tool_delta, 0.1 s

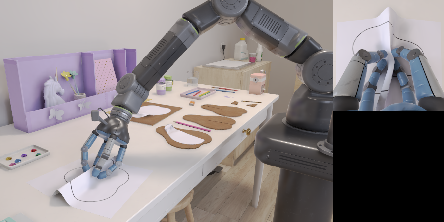R -179 361 629, -33 72 -61, -37 49 79, 14, tips 0 -15 147, 19 0 147, 2 15 146, -16 -1 147. Camera 382, 0 30 95, 100 -1 0

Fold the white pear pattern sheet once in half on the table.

R498502500499500500491t500505500i494500499m498496500r505502500
